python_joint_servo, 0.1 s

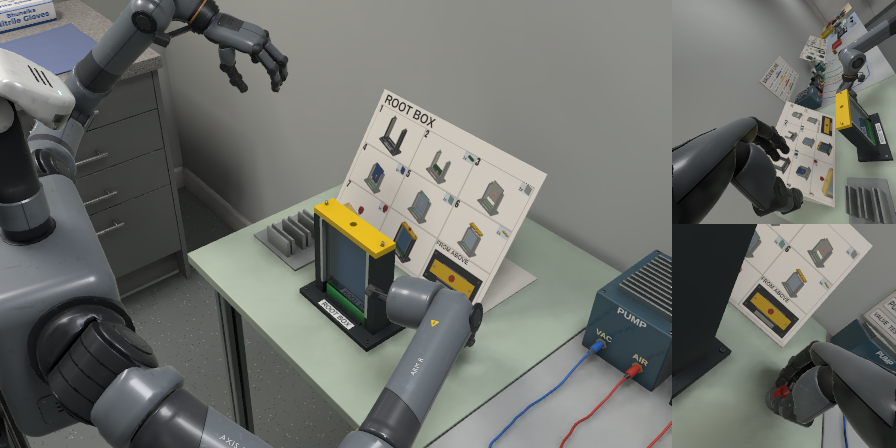R joints 37 55 -30 95 -126 64 -162, 618 -182 30, 2 0 -100, 97 26 2, 13, tips 17 33 123, 25 62 124, 6 64 124, -13 41 64. L joints 30 77 18 126 96 -84 4, 492 270 364, 29 -3 -96, -71 66 -23, 50, tips 17 -13 123, 27 -80 125, 6 -80 125, -13 -40 67. Torso joints 601. Base. Camera 58 -847 943, 37 71 -60, 88 -47 0
right.servo_j([0.648, 0.968, -0.518, 1.656, -2.196, 1.120, -2.820])
right.gripper.move(0.013)
right.move_thumb(0.017, 0.033, 0.123)
right.move_index(0.025, 0.062, 0.124)
right.move_middle(0.006, 0.064, 0.124)
right.move_ring(-0.013, 0.041, 0.064)
left.servo_j([0.522, 1.352, 0.322, 2.191, 1.674, -1.468, 0.069])
left.gripper.move(0.050)
left.move_thumb(0.017, -0.013, 0.123)
left.move_index(0.027, -0.080, 0.125)
left.move_middle(0.006, -0.080, 0.125)
left.move_ring(-0.013, -0.040, 0.067)
torso.move(0.601)
base.move(0.000, 0.000, 0.000)

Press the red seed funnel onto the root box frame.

right.servo_j([0.678, 0.984, -0.506, 1.672, -2.172, 1.160, -2.811])
right.gripper.move(0.000)
right.move_thumb(0.018, 0.048, 0.119)
right.move_index(0.024, 0.055, 0.122)
right.move_middle(0.006, 0.056, 0.121)
right.move_ring(-0.013, 0.041, 0.062)
left.servo_j([0.521, 1.352, 0.324, 2.191, 1.674, -1.469, 0.069])
left.move_thumb(0.017, -0.014, 0.123)
left.move_index(0.026, -0.080, 0.125)
